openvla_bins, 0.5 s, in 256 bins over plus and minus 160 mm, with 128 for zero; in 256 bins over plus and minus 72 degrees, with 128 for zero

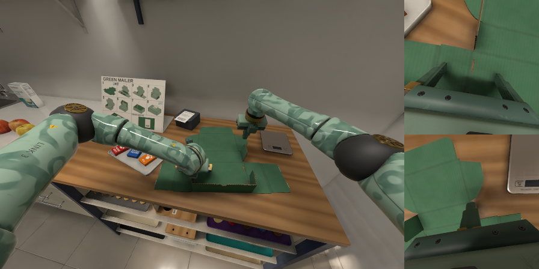R 202 8 633, -1 60 80, 100 5 -2, 0. L -31 151 587, 1 39 92, 100 4 -3, 110. Base. Head 11 39. Camera 505, 0 -78 -63

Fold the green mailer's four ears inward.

125 150 142 128 126 127 0 128 126 132 128 128 128 255 128 128 128 128 128
